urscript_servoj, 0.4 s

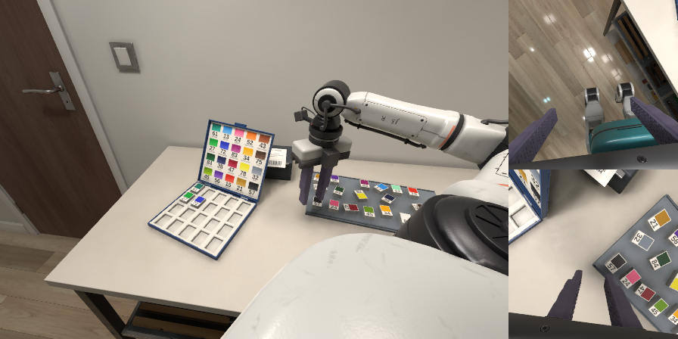R joints 100 112 -94 117 -91 96 40, 256 -530 75, 1 0 -100, -57 -82 0, 39. L joints 138 32 -91 111 -43 98 -98, 288 100 318, 0 0 -100, 0 -100 0, 128. Torso joints 292. Base. Head -55 35. Camera 121 -72 478, 47 -67 -57, -82 -57 0
servoj([1.7462, 1.9502, -1.6342, 2.0401, -1.5860, 1.6799, 0.6918]) # right
rq_move(177) # right
servoj([2.4156, 0.5648, -1.5876, 1.9310, -0.7430, 1.7120, -1.7184]) # left
rq_move(0) # left
set_torso([0.292])
set_base([0.000, 0.000, 0.0000])
set_head([-0.9600, 0.6104])

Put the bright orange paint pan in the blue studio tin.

servoj([1.7038, 2.2763, -1.5625, 2.0224, -1.6042, 1.7075, 0.6337]) # right
servoj([2.4151, 0.5654, -1.5885, 1.9336, -0.7444, 1.7101, -1.7176]) # left
set_head([-0.9583, 0.6104])
